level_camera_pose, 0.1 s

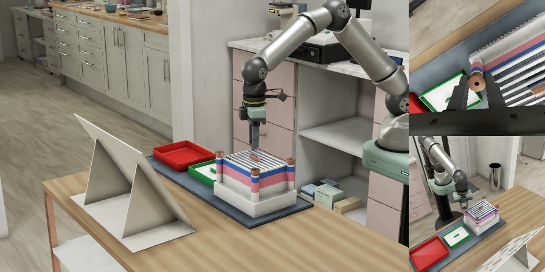R 139 618 1713, 0 100 0, 14 0 -99, 24. Base. Camera 771, -1 33 94, 100 2 0
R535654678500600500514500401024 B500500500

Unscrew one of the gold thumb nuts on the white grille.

R535654678500600500472500404039
